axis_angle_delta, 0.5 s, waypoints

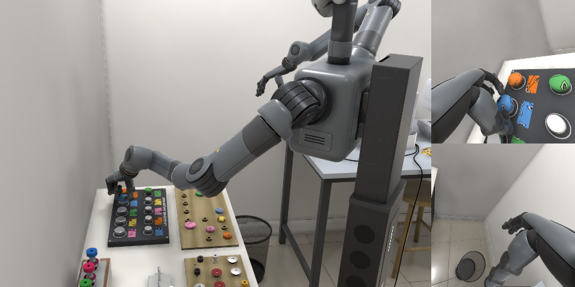R 443 -413 306, 0 0 -100, 100 0 0, 96, tips 17 -13 122, 29 106 123, 6 107 125, -18 107 121. L 692 237 35, 0 0 -100, -100 3 0, 18, tips 17 -22 108, 26 -69 109, 6 -44 67, -13 -42 59. Base. Camera -337 1243 818, 50 -78 -37, -84 -54 2

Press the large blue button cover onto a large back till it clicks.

right position: 0.0 0.0 0.0
left position: -0.1 0.0 -2.2; rotation: 0.14 -0.32 0.94 0.5; gripper: 0.3; thumb: 0.3 -2.2 -0.9; index: -0.2 2.0 -1.1; middle: 0.0 0.0 0.0; ring: 0.0 0.0 0.0
base: 0.0 0.0 0.0
